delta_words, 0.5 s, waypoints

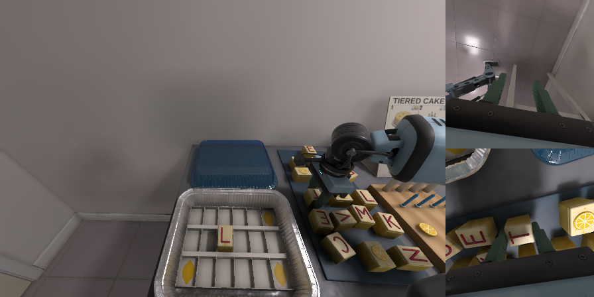R 288 404 273, 1 100 0, 5 0 100, 44. L -415 290 57, 0 100 1, 1 -1 100, 50. Base. Head -10 38. Camera 448, 0 62 78, 100 0 0

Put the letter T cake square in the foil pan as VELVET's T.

R left 2 up 51 near 1 ccw 2 close 1 L right 0
